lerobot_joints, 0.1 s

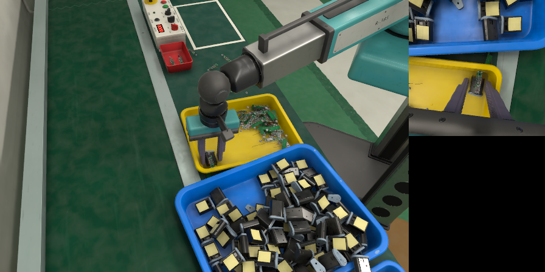R joints -57 82 154 0 -82 106, 411 562 774, 0 0 -100, 76 65 0, 40. Torso joints 612. Camera 190 1035 1509, 29 -56 -77, -89 -47 1
{"j1.pos": -57.2, "j2.pos": 82.4, "j3.pos": 154.1, "j4.pos": 0.1, "j5.pos": -82.3, "j6.pos": 106.5, "grip.pos": 31, "t1.pos": 611.5}

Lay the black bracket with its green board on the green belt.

{"j1.pos": -57.2, "j2.pos": 82.0, "j3.pos": 155.5, "j4.pos": 0.0, "j5.pos": -82.0, "j6.pos": 106.4, "grip.pos": 32, "t1.pos": 611.4}
